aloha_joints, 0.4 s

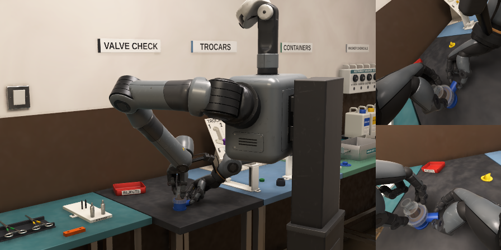R joints -13 54 -23 116 -147 31 -99, 429 -145 19, 17 70 -69, 89 -42 -21, 6, tips 17 31 123, 25 62 125, 6 45 64, -14 43 56. L joints 92 31 -120 114 20 -43 106, 441 -96 66, 0 0 -100, -78 63 0, 37, tips 18 -20 123, 26 -74 125, 6 -73 124, -13 -42 61. Torso joints 760. Base. Camera -494 1283 574, 54 -83 -15, -84 -54 -1
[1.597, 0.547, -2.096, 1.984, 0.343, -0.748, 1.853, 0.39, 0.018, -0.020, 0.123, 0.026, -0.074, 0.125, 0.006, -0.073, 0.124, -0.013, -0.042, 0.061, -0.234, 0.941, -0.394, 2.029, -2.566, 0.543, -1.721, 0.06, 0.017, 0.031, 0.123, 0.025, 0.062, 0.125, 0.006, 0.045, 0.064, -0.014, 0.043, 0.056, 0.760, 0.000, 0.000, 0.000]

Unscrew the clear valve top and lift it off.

[1.708, 0.544, -2.231, 1.757, 0.206, 0.059, 1.361, 0.39, 0.017, -0.020, 0.123, 0.026, -0.074, 0.125, 0.006, -0.074, 0.124, -0.013, -0.041, 0.066, -0.234, 0.944, -0.392, 2.031, -2.562, 0.545, -1.721, 0.00, 0.021, 0.047, 0.118, 0.023, 0.044, 0.118, 0.006, 0.045, 0.064, -0.013, 0.042, 0.056, 0.758, 0.000, 0.000, 0.000]
